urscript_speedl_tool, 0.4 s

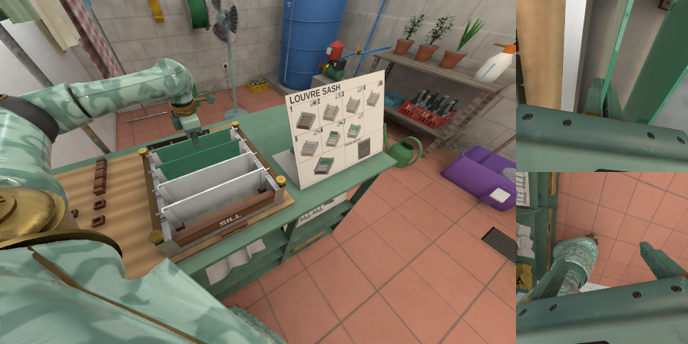R 455 184 -31, 0 100 -1, 85 -1 -53, 110. L -210 380 460, 0 100 0, 48 0 -88, 5. Base. Head 32 49. Camera 1243, 0 75 66, 100 0 0

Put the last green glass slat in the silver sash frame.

speedl(in_tool([0.000, 0.000, 0.000, 0.00, 0.00, 0.00]), a=5) # right
rq_move(0) # right
speedl(in_tool([0.001, -0.001, 0.003, 0.00, -0.02, 0.00]), a=5) # left
rq_move(209) # left
set_base([0.000, 0.000, 0.000])
set_head([0.00, 0.00])
